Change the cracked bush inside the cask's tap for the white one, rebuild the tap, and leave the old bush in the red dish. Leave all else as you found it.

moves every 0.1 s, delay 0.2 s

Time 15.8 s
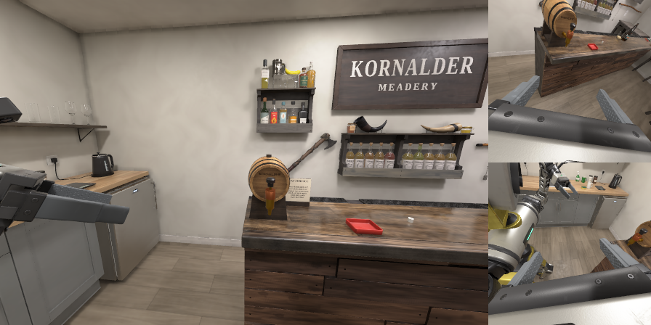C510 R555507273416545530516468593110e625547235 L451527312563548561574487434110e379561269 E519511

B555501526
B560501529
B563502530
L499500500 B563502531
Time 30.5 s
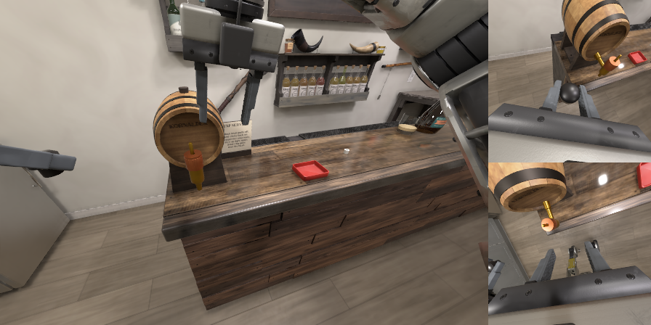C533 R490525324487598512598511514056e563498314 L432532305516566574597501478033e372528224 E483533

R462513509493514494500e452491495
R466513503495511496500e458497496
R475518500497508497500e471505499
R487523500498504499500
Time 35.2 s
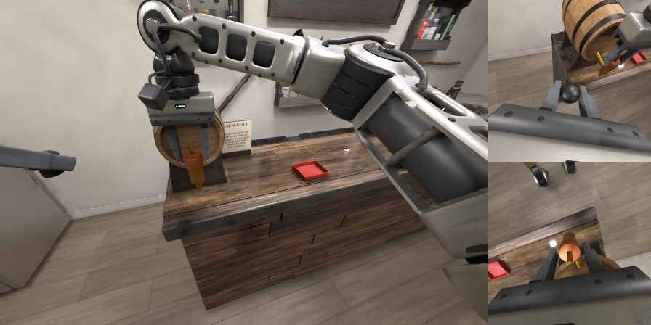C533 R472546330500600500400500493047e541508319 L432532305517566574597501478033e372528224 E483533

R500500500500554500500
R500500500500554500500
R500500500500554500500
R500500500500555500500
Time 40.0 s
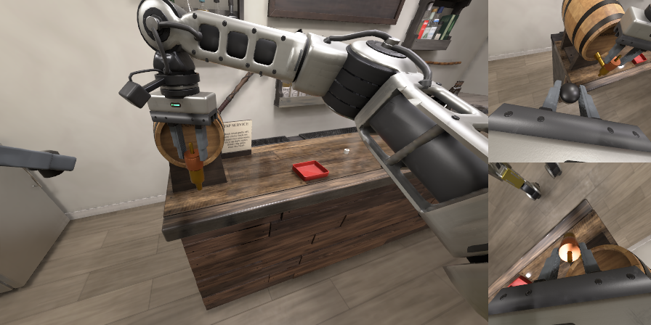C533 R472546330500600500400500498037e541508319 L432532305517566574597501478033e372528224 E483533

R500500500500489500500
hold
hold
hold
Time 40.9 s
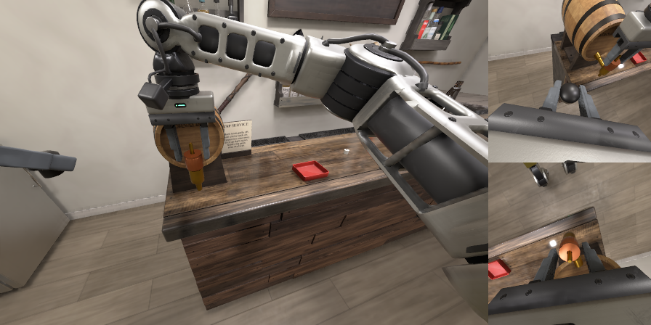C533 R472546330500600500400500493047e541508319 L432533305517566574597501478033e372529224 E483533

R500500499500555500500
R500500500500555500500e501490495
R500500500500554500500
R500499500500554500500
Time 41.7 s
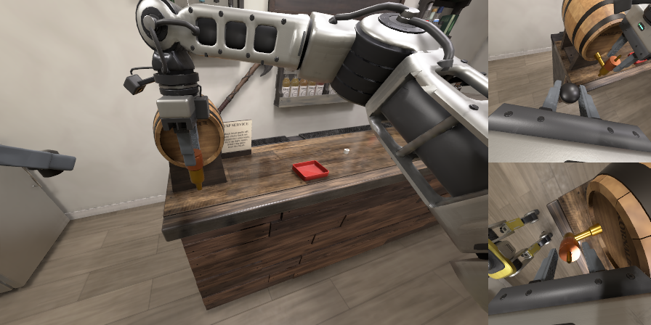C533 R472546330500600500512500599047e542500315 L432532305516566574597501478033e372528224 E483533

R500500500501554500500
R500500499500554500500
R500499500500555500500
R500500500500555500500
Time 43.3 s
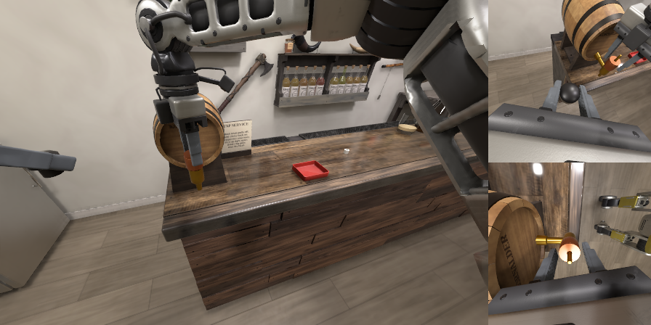C533 R472546330500600500553500415042e540487306 L432532305516566574597501478033e372528224 E483533

R500500500500496500490
R500500500500477500490
R500500500500457500500
R500500500500448500500
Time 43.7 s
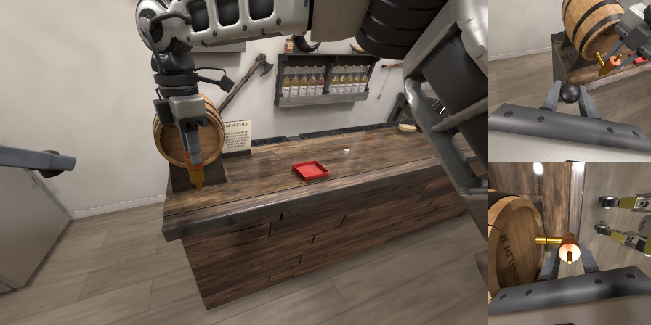C533 R472546330500600500556500417036e540487306 L432532305516566574597501478033e372528224 E483533

R500500500500446500500e503509507
R500500500500445500500
R500500500500445500500
R500500501500445500500
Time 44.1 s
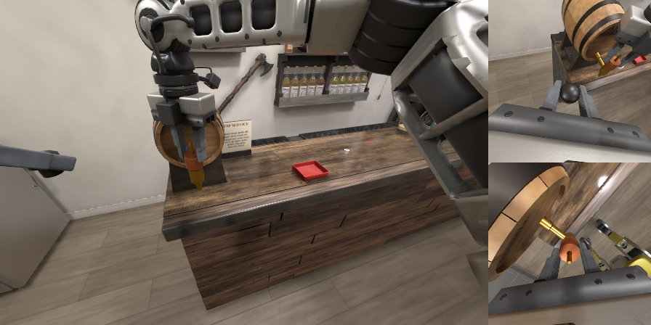C533 R472546330500600500597500475036e541491310 L432532305516566574597501478033e372528224 E483533

R500500501500446500500
R500500501500446500500
R500500500499446500500
R500500500500445500500e499506504
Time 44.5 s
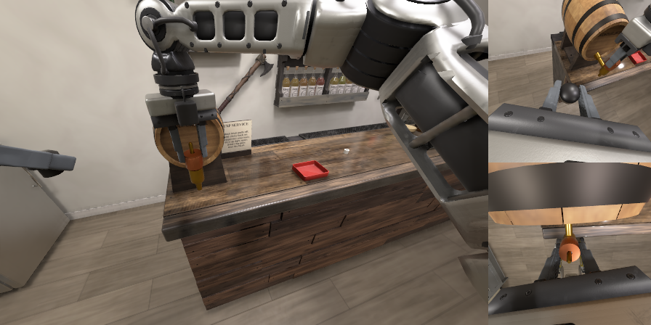C533 R472546330500600500578500563036e542497314 L432532305516566574597501478033e372528224 E483533

R499500500500445500500
R499500500500446500500
R499500500500446500500
R499500500500445500500
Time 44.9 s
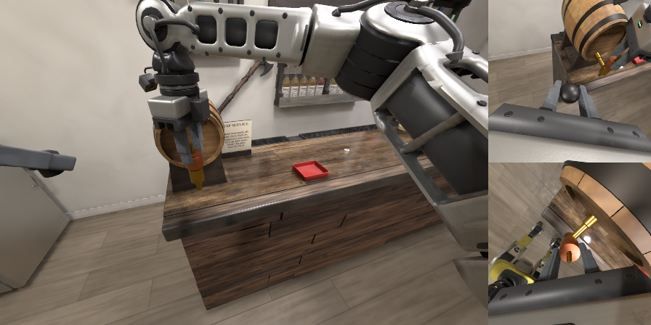C533 R472546330500600500516500599036e542500315 L432532305517566574597501478033e372528224 E483533

R500500500500445500500
R500500500500445500500
R500500500500445500500
R500500500500446500500e498505502
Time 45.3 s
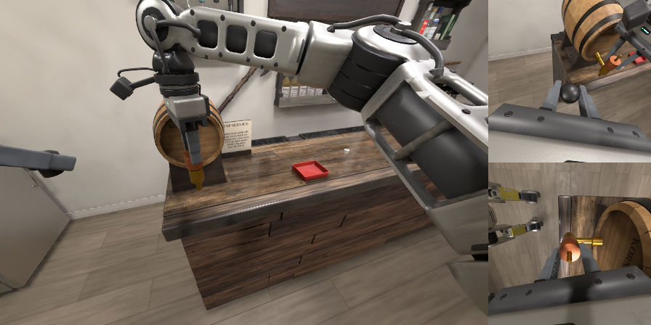C533 R472546330500600500439500579036e542504317 L432532305516566574597501478033e372528224 E483533

R500500500500446500500
R500500500500445499500
R500500500500449499511
R500500500500468500500
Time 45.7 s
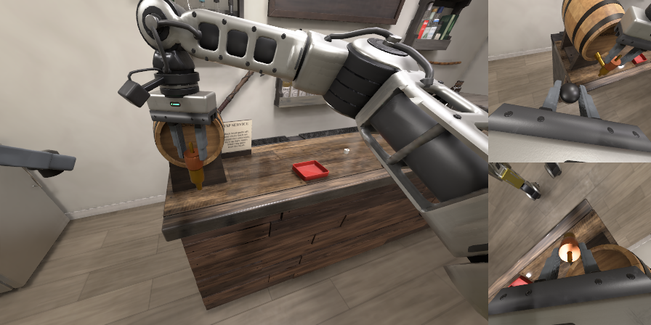C533 R472546330500600500400500498036e541508319 L432532305516566574597501478033e372528224 E483533

hold
hold
R500500500500504499500
R500500500500523499500
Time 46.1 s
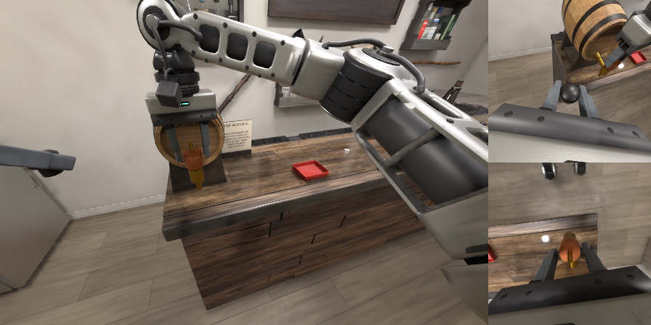C533 R472546330500600500408500460047e541509319 L432532305517566574597501478033e372528224 E483533

R500500499500544500500
R500500500500553500500e502491497
R500500500500554500500
R500499500500554500500
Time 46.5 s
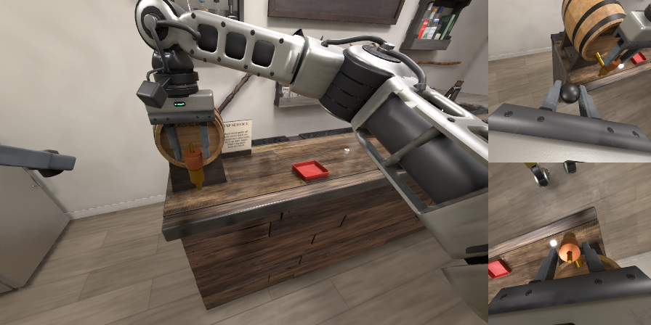C533 R472546330500600500400500493047e541508319 L432532305517566574597501478033e372528224 E483533

R500500500500554501500
R500500500500555501500
R500500500500555500500e501490495
R500500500500554500500
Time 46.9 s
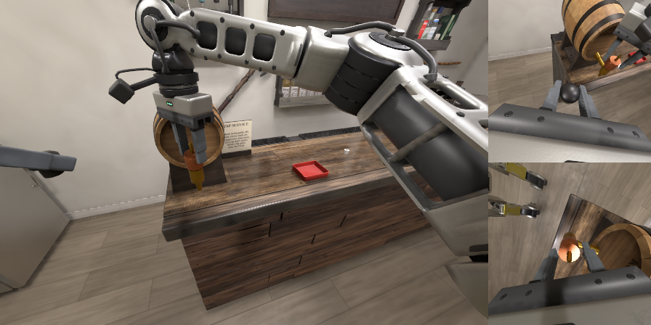C533 R472546330500600500427500568047e542505318 L432533305517566574597501478033e372528224 E483533

R500500499500554500500
R500500500500555500500
R500500500500555500500
R500499500500554500500
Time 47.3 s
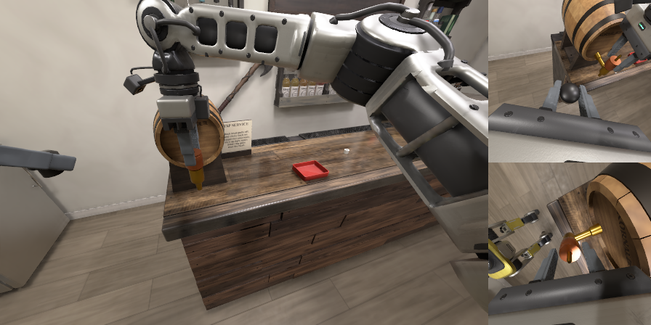C533 R472546330500600500501500600047e542501316 L432532305516566574597501478033e372528224 E483533

R500500500500554500500e499488493
R500500500501555500500
R500500500500555500500
R500500500500554500500
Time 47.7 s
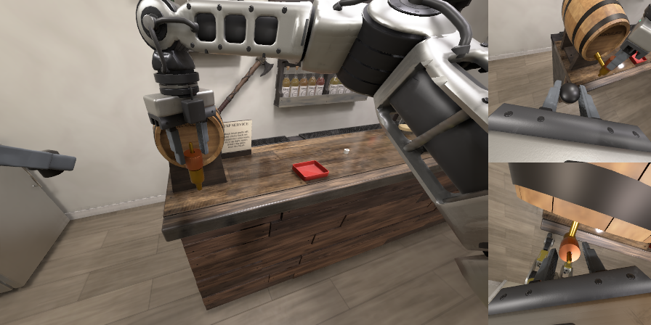C533 R472546330500600500575500567047e542497313 L432532305516566574597501478033e372528224 E483533

R500500500500554500500
R500500500500554500500
R500499500500554500500e496487490
R500500500500555500500
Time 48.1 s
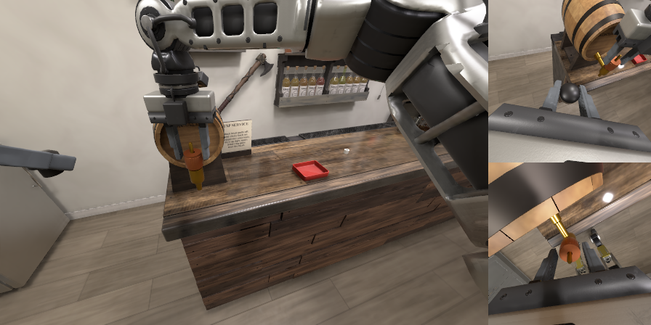C533 R472546330500600500598500480047e541491310 L432532305517566574597501478033e372528224 E483533

R500500500500551500500
R500500500500531500500
R500499500500511500500
hold
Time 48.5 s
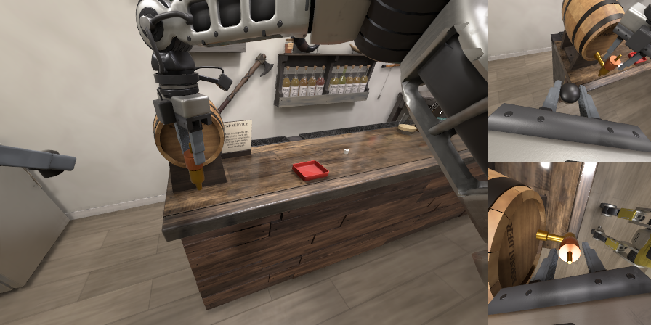C533 R472546330500600500557500418047e540487306 L432532305517566574597501478033e372528224 E483533

R500500500500500500460
R500500500500499500460
R500501500500499500460
R500501500500500500490
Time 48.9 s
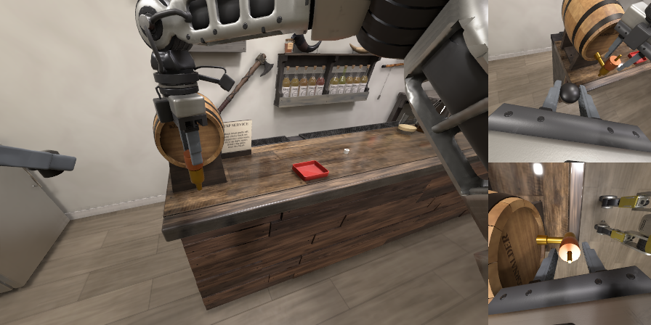C533 R472546330500600500553500415037e540487306 L432532305517566574597501478033e372528224 E483533

R500501500500500500490
R500501500500500500490
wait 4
R500500500500477500500
R500500500500454500500
R500500500500446500500
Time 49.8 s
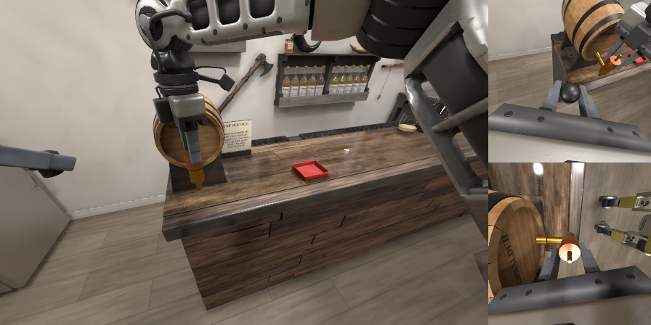C533 R472546330500600500554500416037e540487306 L432532305516566574597501478033e372528224 E483533

R500500500500446500500
R500500500500446500500
R500500500500445500500e501509507
R500500500500445500500
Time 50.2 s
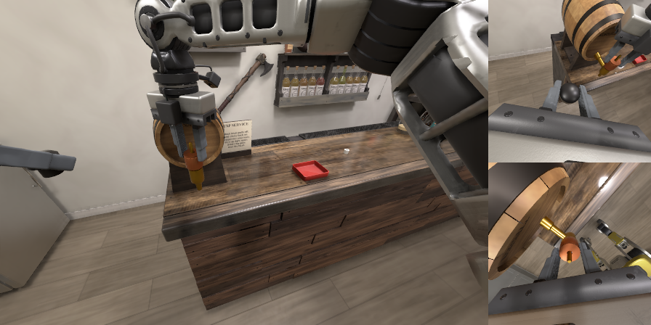C533 R472546330500600500597500475037e541491310 L432532305516566574597501478033e372528224 E483533

R500500500500446500500
R500500500500446500500
R500500500500445500500
R500500500500445500500
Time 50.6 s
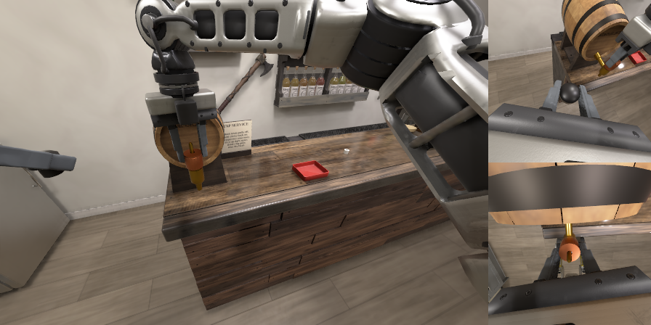C533 R472546330500600500584500554037e542496313 L432532305517566574597501478033e372528224 E483533

R500500500500446500500e499507504
R499500500500446500500
R499500500500445500500
R500500500500445500500
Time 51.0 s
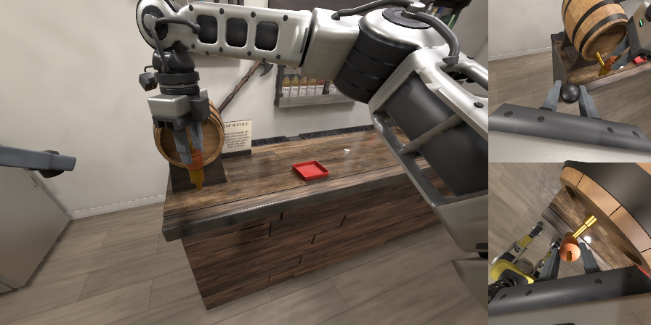C533 R472546330500600500517500599037e542500316 L432532305517566574597501478033e372528224 E483533

R500500500500445500500
R500500500500445500500
R500500500500446500500e498505502
R500500500500446500500
